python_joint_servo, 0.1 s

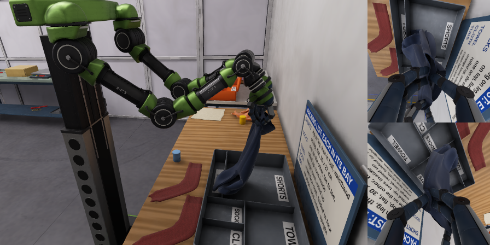R joints -15 45 80 -20 -86 -139, 747 -62 434, 11 15 -98, -89 46 -3, 0, tips 0 -8 145, 12 10 147, -12 6 146. L joints -12 45 80 0 -81 -161, 746 54 434, 4 -22 -97, 100 5 3, 0, tips 0 11 144, 12 -7 145, -12 -4 146. Torso joints 787. Base. Camera 662 -968 849, -23 88 -42, 97 23 -5
right.servo_j([-0.269, 0.779, 1.401, -0.357, -1.505, -2.428])
right.gripper.move(0.000)
right.move_thumb(0.000, -0.008, 0.145)
right.move_index(0.012, 0.010, 0.147)
right.move_middle(-0.012, 0.006, 0.146)
left.servo_j([-0.205, 0.778, 1.401, -0.004, -1.422, -2.808])
left.gripper.move(0.000)
left.move_thumb(0.000, 0.011, 0.144)
left.move_index(0.012, -0.007, 0.145)
left.move_middle(-0.012, -0.004, 0.146)
torso.move(0.787)
base.move(0.000, 0.000, 0.000)

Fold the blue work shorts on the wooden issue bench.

right.servo_j([-0.292, 0.738, 1.578, -0.400, -1.591, -2.444])
right.move_thumb(0.000, 0.018, 0.130)
right.move_index(0.012, -0.011, 0.137)
right.move_middle(-0.012, -0.014, 0.136)
left.servo_j([-0.205, 0.741, 1.573, 0.017, -1.510, -2.803])
left.move_thumb(0.000, -0.010, 0.132)
left.move_index(0.012, 0.009, 0.138)
left.move_middle(-0.012, 0.014, 0.136)
